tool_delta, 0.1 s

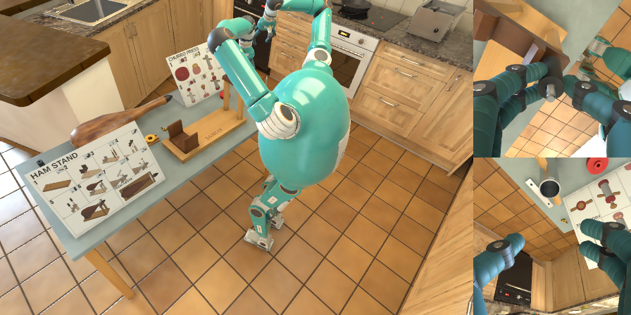R 154 610 1346, -13 91 39, -97 -2 -26, 52, tips 0 -35 145, 12 34 146, -12 34 146. L 63 698 1165, -1 100 1, 97 1 -25, 12, tips 0 16 145, 12 -12 146, -12 -14 146. Base. Camera 1788, 3 75 66, 100 -5 0

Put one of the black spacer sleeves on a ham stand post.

R500500500500500500501t500500500i500500500m500500500 L499500504500500500488t500486494i500511496m500511496
